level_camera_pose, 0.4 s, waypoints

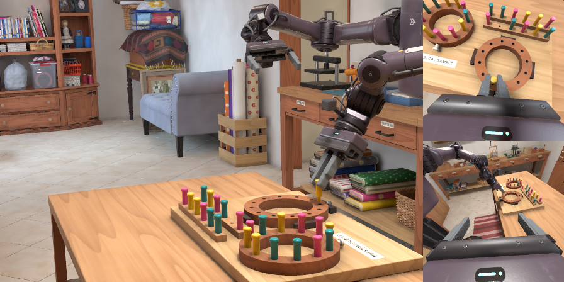R 179 155 1876, 24 40 -88, -97 5 -24, 110. L 222 365 1403, -54 80 -28, -47 0 88, 14. Camera 1303, -1 19 98, 100 3 0
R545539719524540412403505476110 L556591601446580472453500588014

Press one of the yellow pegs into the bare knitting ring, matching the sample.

L556592601447580472453500588000
